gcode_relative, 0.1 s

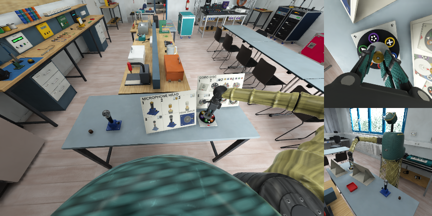R 587 -489 944, -1 -1 -100, 78 -63 0, 26. Base. Head -10 50. Camera 125 -15 1654, 63 -11 -77, -17 -98 0

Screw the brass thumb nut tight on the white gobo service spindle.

G91 G1 X0.0 Y0.0 Z0.0 A0.0 B0.1 C-10.7 S0.0
